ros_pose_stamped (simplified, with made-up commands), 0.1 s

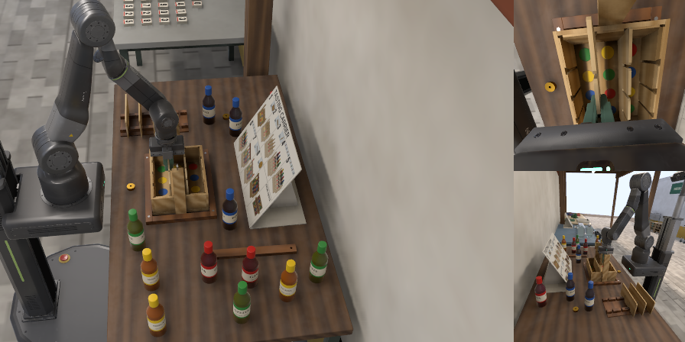R 398 50 105, 0 2 -100, 100 0 0, 5. Base. Camera 438 -1366 1500, 13 69 -71, 99 -14 4
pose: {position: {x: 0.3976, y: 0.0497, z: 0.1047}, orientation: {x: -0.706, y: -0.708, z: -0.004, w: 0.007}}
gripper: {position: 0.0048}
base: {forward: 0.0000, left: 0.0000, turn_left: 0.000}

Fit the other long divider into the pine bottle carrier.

pose: {position: {x: 0.3974, y: 0.0504, z: 0.0808}, orientation: {x: -0.706, y: -0.708, z: 0.000, w: 0.003}}
gripper: {position: 0.0000}
base: {forward: 0.0001, left: 0.0000, turn_left: 0.000}
